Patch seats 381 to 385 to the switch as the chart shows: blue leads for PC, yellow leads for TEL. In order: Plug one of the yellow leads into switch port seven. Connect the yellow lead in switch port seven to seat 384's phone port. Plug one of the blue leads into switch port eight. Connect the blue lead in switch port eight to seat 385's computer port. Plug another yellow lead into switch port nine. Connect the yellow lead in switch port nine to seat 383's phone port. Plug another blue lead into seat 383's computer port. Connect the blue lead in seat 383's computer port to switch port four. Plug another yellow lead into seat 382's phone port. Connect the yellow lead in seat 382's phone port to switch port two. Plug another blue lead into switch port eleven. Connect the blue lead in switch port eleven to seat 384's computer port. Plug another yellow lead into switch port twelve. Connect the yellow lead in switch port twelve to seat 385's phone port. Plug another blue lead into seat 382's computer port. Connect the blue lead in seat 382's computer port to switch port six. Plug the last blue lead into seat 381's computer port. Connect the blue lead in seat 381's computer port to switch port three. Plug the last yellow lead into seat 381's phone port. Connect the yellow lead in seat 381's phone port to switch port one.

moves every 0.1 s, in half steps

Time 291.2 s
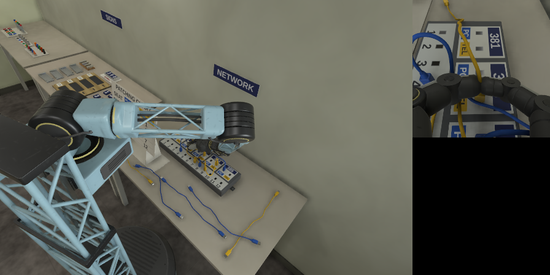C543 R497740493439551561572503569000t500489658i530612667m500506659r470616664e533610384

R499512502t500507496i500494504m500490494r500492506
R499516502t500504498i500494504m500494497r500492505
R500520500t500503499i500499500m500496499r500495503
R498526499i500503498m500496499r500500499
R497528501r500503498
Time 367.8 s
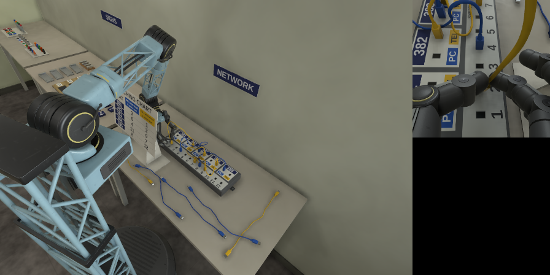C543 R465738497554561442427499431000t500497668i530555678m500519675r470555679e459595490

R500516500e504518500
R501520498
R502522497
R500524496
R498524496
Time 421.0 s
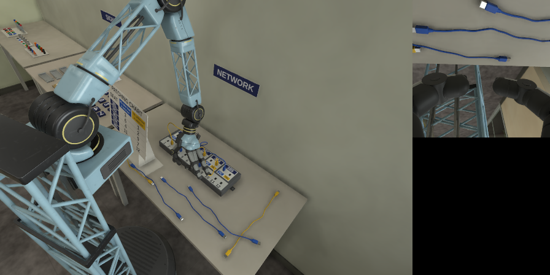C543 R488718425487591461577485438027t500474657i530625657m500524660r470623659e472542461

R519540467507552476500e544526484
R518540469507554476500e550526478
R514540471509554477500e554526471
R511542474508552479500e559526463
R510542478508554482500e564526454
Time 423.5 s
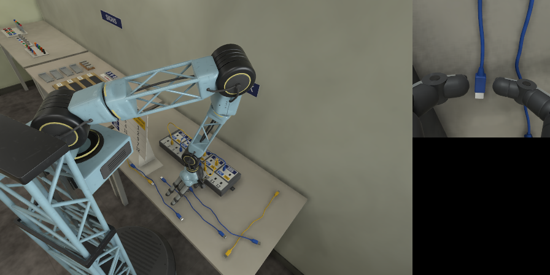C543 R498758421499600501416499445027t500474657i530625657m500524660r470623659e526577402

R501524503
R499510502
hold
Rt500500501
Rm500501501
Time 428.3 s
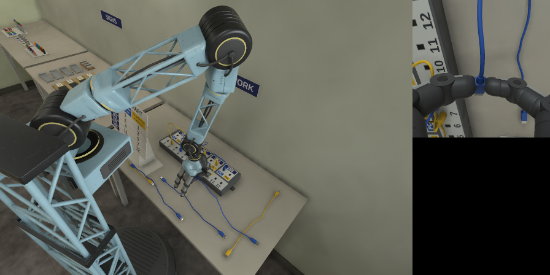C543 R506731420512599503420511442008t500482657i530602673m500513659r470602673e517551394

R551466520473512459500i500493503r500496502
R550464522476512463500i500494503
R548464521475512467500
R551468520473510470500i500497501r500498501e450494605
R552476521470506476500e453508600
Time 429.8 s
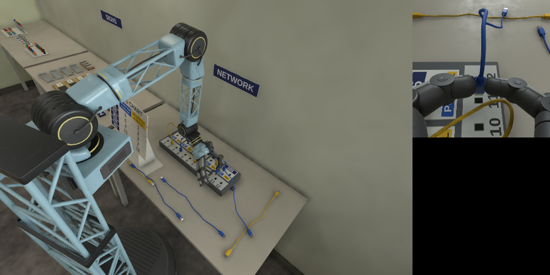C543 R531736433559552438427500432008t500482657i530594676m500513659r470598676e490582467

R502546501
R500520500
hold
R501500498
hold
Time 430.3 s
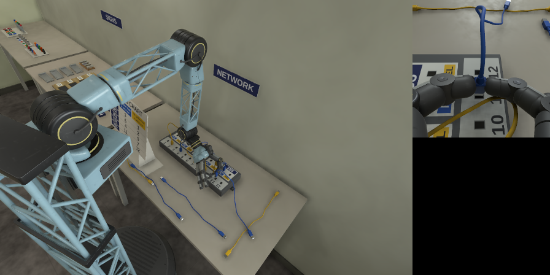C543 R531740433559552438427501431008t500482657i530594676m500513659r470598676e491588468

R502500501499500502500
R500504500498500503500
R498508499497498505500
R500510500
R501510498
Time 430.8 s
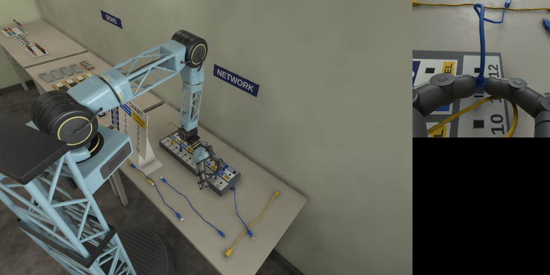C543 R531741433558553438428498430008t500482657i530594676m500513659r470598676e491589468

R501510498
R502510497
R501508498
R501508498
hold
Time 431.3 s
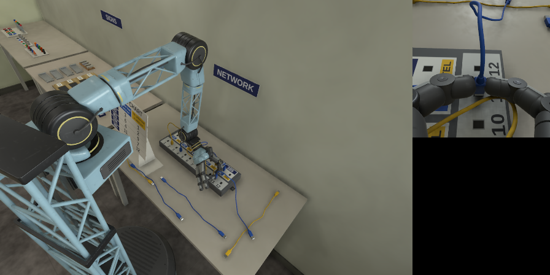C543 R531743432558553439428498430008t500482657i530594676m500513659r470598676e492591468

hold
hold
R500506500
R500508500
R500510500
R501510498
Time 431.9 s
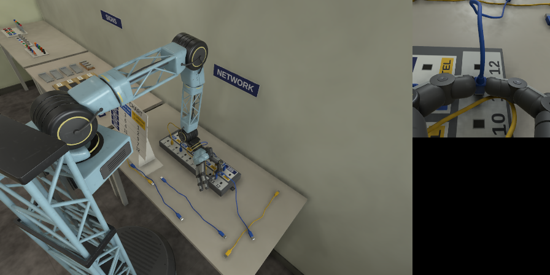C543 R531744433558554439428498430008t500482657i530594676m500513659r470598676e492591468

hold
hold
hold
R501510498
R501512498
hold
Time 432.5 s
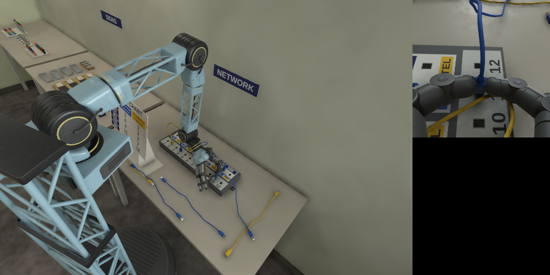C543 R531745433558554439428499430008t500482657i530594676m500513659r470598676e492591468

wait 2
R501506498t500514493i500503499m500478487r500502499
R501504498t500507497i500513493m500489494r500513492
R501502498t500499500i500522487m500501499r500516490
R501500498t500496501m500506501r500521485
R502490497t500496501i500515489m500506501r500516489
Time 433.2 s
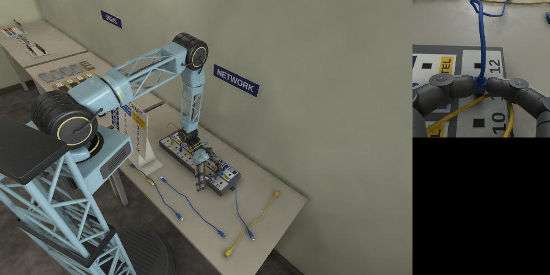C543 R531745433558555439428498430012t500481657i530613666m500516659r470612666e492591467

R504478498t500496501i500510492m500506501r500512491
R504474498t500497501i500507494m500503500
R504478498i500504497m500501500
R504486498t500498501i500502499m500499500
hold
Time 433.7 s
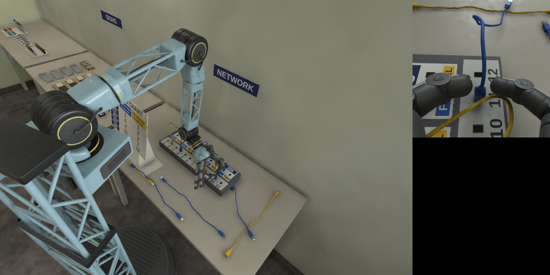C543 R532740432558553439428498430020t500477658i530623658m500521660r470625657e491587467

Ri500502499
hold
Rt500502500m500498500
Rt500505500m500495500
Rt500505500
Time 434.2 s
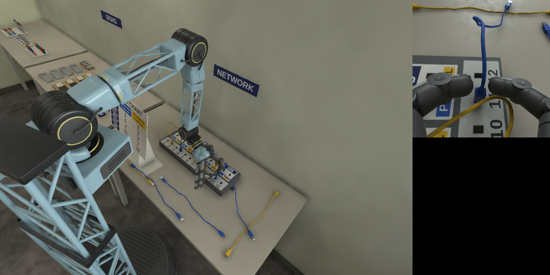C543 R532739432558553438428498430015t500480658i530625657m500517660r470625657e491587467

Rt500505500m500495500
Rt500504500m500495500
Rt500504500m500495500
Rt500504500m500495500
Rt500504499m500495500
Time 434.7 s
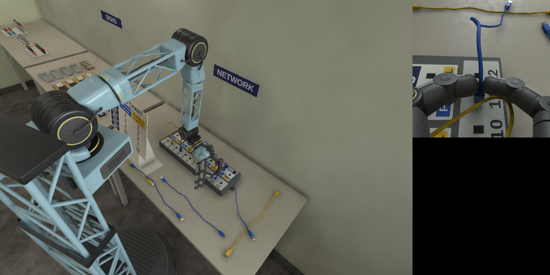C543 R532739432558553438428498430003t500485659i530625657m500511660r470625657e491587467

Rt500505499m500495500
Rt500500499m500494499
Rt500501499m500498499
Rt500505497i500498502m500492496r500498501
Rt500508496i500493506m500490494r500493506
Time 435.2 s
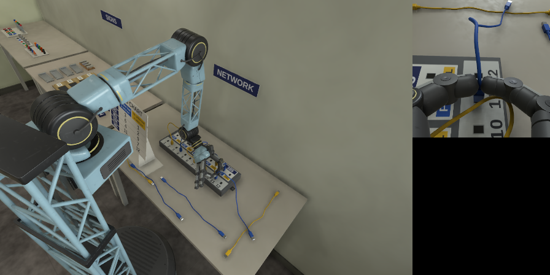C543 R532739432558553438428498430001t500485659i530624657m500509661r470623659e491587467

Ri500491508r500492506
Ri500491507r500492506
Ri500492506r500492506
Ri500492506r500492505
Ri500492505r500492505
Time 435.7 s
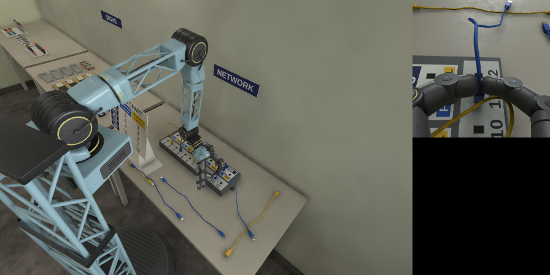C543 R532739432558553438428498430000t500486658i530612668m500509660r470610668e492587467

Rt500507496i500492505m500490494r500492505
Ri500495503m500489494r500492505
R500502500i500494503r500492505
R500506500r500491504
R501510498t500508495i500495502m500488493r500494503
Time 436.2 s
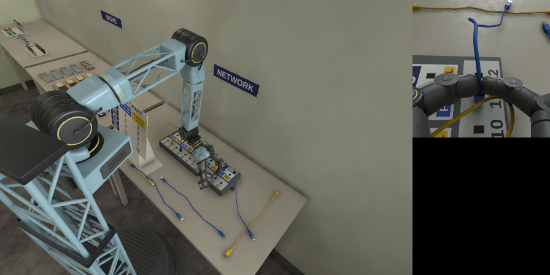C543 R532740432558553438428498430000t500486658i530601673m500509660r470598675e492587467

R501516498t500509495i500495502m500486492r500495502
R501520498t500510494i500495502m500484490
R501520498t500511493i500495502m500483489
R501520498t500512494m500482490
R501520498
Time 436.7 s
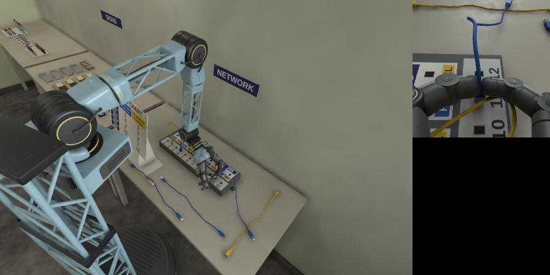C543 R533742432558553439428499431000t500487656i530595676m500509658r470595676e492589467

Rt500511495
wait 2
R499512502
R497506501
R499502502
R499498502
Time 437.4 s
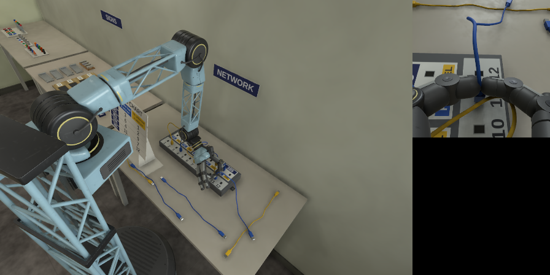C543 R532741432558553439428498430000t500487657i530595676m500509659r470595676e492588467

hold
Rm500481489
R500502500
hold
Rm500482490
R501502498t500506496i500508497m500489493r500507497
Rt500496499i500517491m500502498r500520489
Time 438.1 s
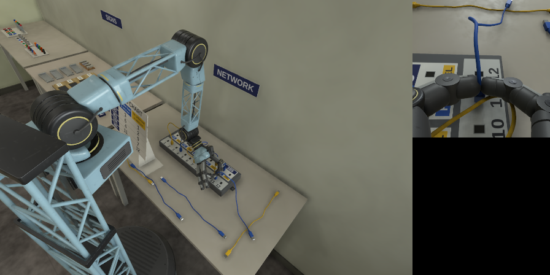C543 R532741432558553438428498430000t500487657i530599674m500509659r470599675e492588467

Rt500489502i500522487m500512501r500522486
Rt500489502m500514501r500522484
Rt500489501i500515489m500513502
Rt500492500i500509492m500505501
hold
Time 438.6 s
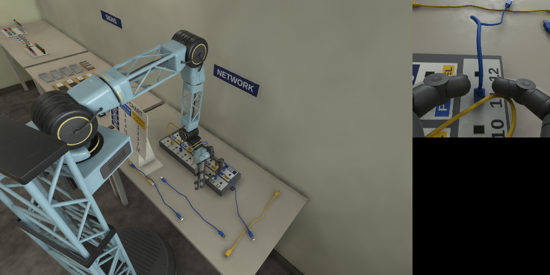C543 R532741432558553438428498430025t500475658i530622659m500523660r470624657e492589467

Rm500499500
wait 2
Rt500500501i500501500
Rt500501500
Rt500502500
hold
Rt500502500
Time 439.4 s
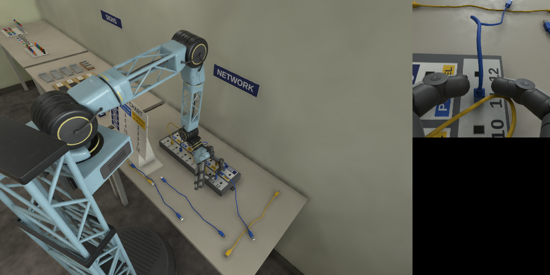C543 R532741432558553438428498430024t500475658i530625657m500522660r470624657e492589467

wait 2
Rt500501500
R500498500t500498500m500502500
R500490500
R500480500t500497500
R500460500503500499500e499460490
R502440501t500498500e497438485
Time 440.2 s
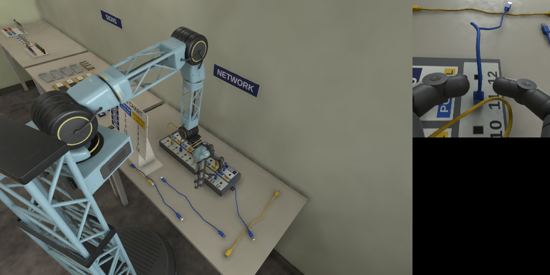C543 R532737432559553439428499430027t500474658i530625657m500524660r470624657e491584467

R502416501t500499500e494418478
R502398501499500502500
R505394499493490512500t500501500
R510400494486478524500
R514420492481468533500
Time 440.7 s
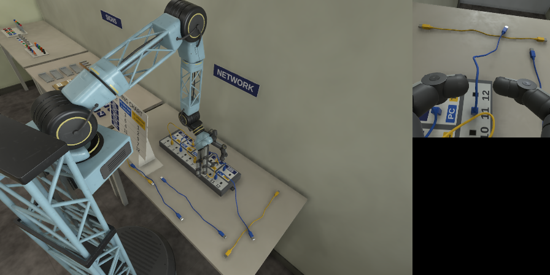C543 R533712432559556442435490425027t500474658i530625657m500524660r470624657e488558458

R515438490477464535500
R513454489477462535500
R512460488477462535500
R512468484478462534500
R515476483478460534500
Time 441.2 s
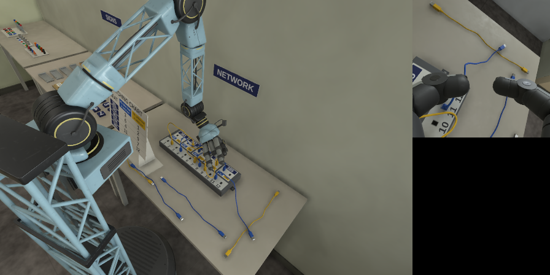C543 R537699429558564450472457414027t500474658i530625657m500524660r470624657e487541446

R519486476480460535500
R522494471480462535500
R525502461480462535500
R524510459480460535500
R527518453482460536500
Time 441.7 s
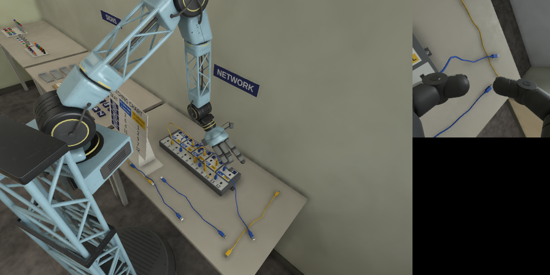C543 R542699421553573457520440423027t500474658i530625657m500524660r470624657e489534436

R529526447483460537500e533500452
R532532438483460537500e536506449
R531536430485460538500
R530540425488458537500
R529544422489458535500
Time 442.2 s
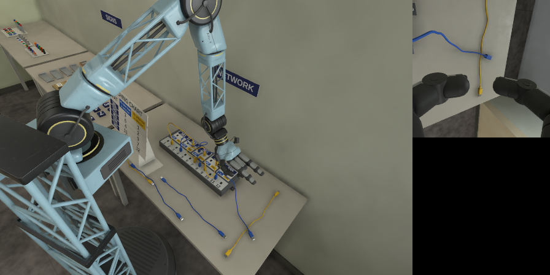C543 R550708404541583463565445448027t500474658i530625657m500524660r470624657e499537424

R531546419491456534500
R532546421494456534500
R530546425497454533500
R530548429500452532500e539538469
R533550436502452529500
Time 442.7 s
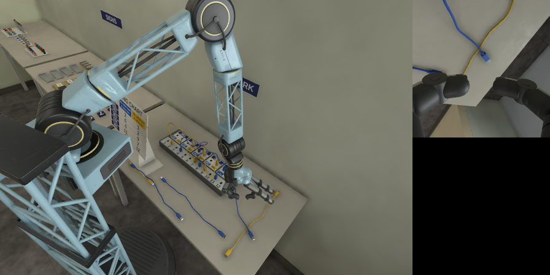C543 R558721384527592473594468484027t500474658i530625657m500524660r470624657e509546416

R534554441505452526500
R536562449510452527500
R538568455513452526500
R536574458515452525500e552574424
R531576455516454523500e548578422
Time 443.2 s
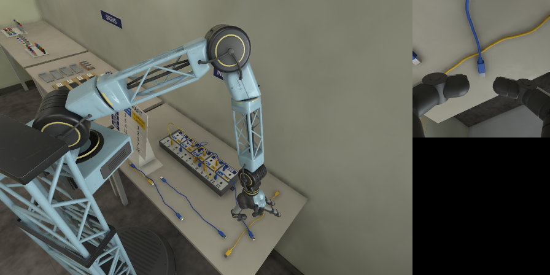C543 R566738371511599490596492526027t500474658i530625657m500524660r470624657e521563403

R520568461515464518500
R510554471511476513500
R504530486506488506500
R500510496502496501500
hold
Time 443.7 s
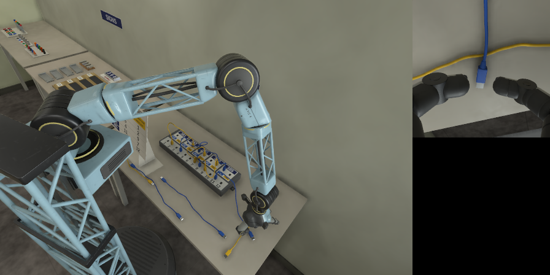C543 R569750365501600499589500545027t500474658i530625657m500524660r470624657e527575393

hold
R504516500500504500500
R508532498500508500500
R506546497500510500500
R506548497498508499500
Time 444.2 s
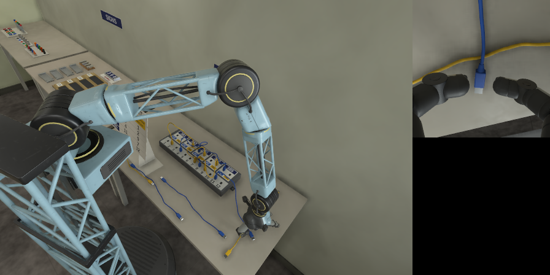C543 R570756365501600499591500541027t500474658i530625657m500524660r470624657e529581393

R502538497498504499500
R501522498
R498510499
hold
Rt500499501
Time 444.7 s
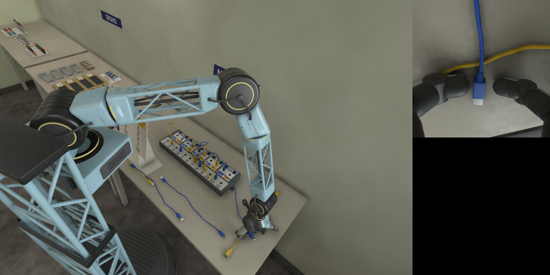C543 R571761364501600498592500539026t500474657i530625657m500524659r470624657e530586392

R498504499
Rt500501501m500499501
Rt500504501m500496501
R500502500
R500502500t500504501m500496501
Rt500503500m500495500
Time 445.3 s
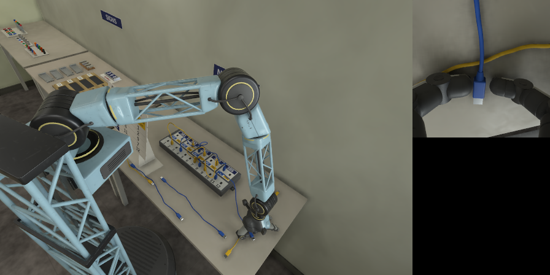C543 R571761364501600498592500539018t500478658i530625657m500520660r470624657e530586392

Rt500503500m500495500
Rt500503500m500495500
R501502503t500503500m500495500
Rt500499500m500499500
R499502502i500499501m500501500r500498502
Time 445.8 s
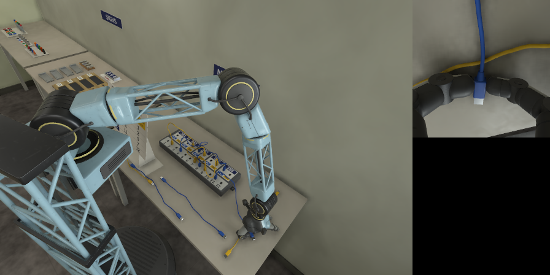C543 R571761364501600498592500539012t500480657i530625657m500515660r470624657e530586392

Ri500498502r500497503
hold
R499500502491502495500
R499500502481502489500i500499501m500499500r500498501
R498500503469502482500
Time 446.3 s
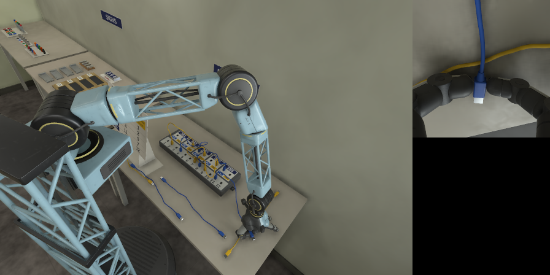C543 R571761364506599489592498538013t500479657i530623659m500516660r470620660e529586397

R497500501462502478500t500500501
R497500501462502478500
R499502502465504480500
R499504502469504482500
R499504502472502484500
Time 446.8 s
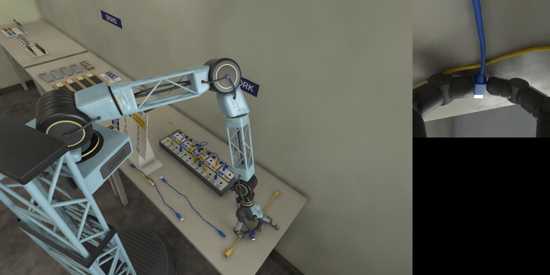C543 R571760363522589461593493537013t500480657i530623658m500516660r470620660e521594428

R500504500474502485500
R500506500476502486500
R500506500481502489500
R502506501486502492500
R503506499491500495500
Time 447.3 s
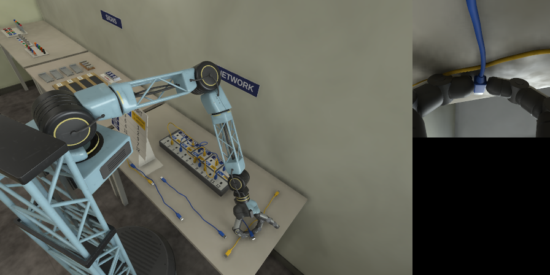C543 R571759363529580448593490536013t500480657i530623658m500516660r470620660e506612454

Rt500500501
R501506498
hold
R501502498t500501500m500497499
R501482498t500506498i500497502m500489495r500498502
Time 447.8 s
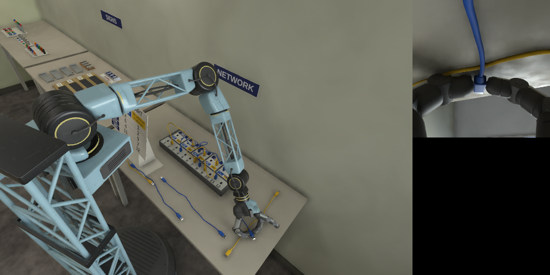C543 R572759363530579447592490537012t500479657i530623659m500515660r470620660e504614456

R499458502502500501500t500512494i500494505m500481489r500496503
R492436525511504509500t500514493i500492506m500479487r500493505e501416498
R481428552523506516500t500514492i500492506m500478486r500492506e499396495
R479426569529506522500t500514492i500492506m500477485r500492505e500388484
R476426574533506524500t500514492i500492505r500492505e497382477
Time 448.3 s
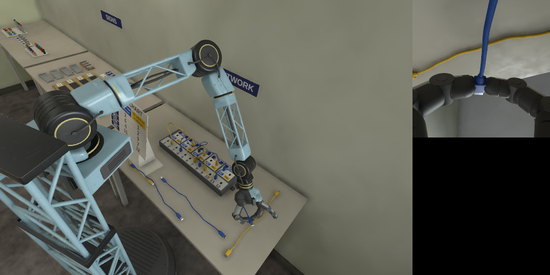C543 R568742374519590460594495533008t500482656i530612667m500513659r470610667e505592454

R476424572533504524500i500492505r500492505e497388470
R474424573534502522500i500492505r500493504e495394465
R473424574534500522500i500492505r500494504e491400464
R472428576532498521500i500492504r500493504e490414466
R470432580531496518500e486420469
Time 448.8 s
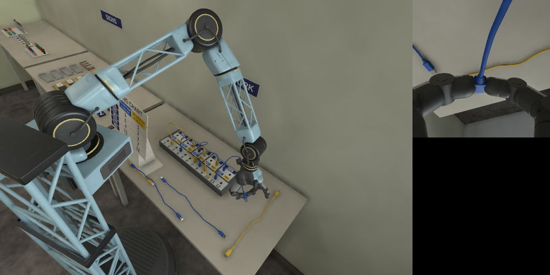C543 R561724394502599487594503533008t500482656i530600674m500513659r470600673e502565446

R468438583531496518500r500493503
R467442585528494519500i500496502
R466446587527492518500
R464450590527492518500
R461454591525492517500
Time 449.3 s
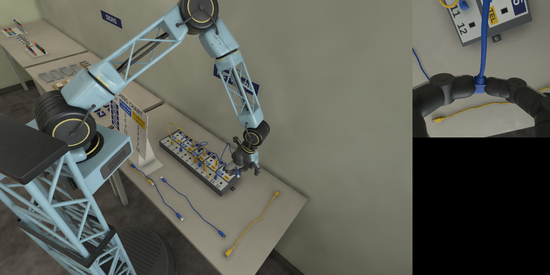C543 R551709417487599510591508540008t500482656i530595677m500513659r470595676e498549440

R460460592525490517500e483470493
R458466596523488516500
R457470598523488516500
R453474596522488518500
R452478595524486519500
